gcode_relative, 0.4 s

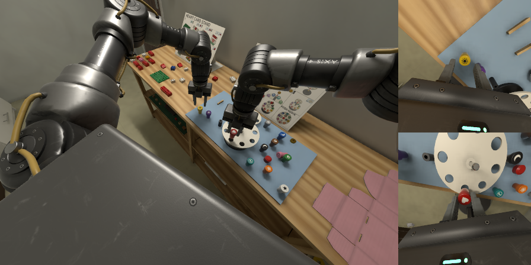R 453 85 139, 0 0 -100, 13 -99 0, 29. L 565 323 86, 0 0 -100, 38 -93 0, 43. Camera 110 39 598, 47 30 -83, 54 -84 0

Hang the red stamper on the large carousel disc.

T1 G91 G1 X0.7 Y0.0 Z-15.6 A0.0 B0.0 C0.0 S23.9
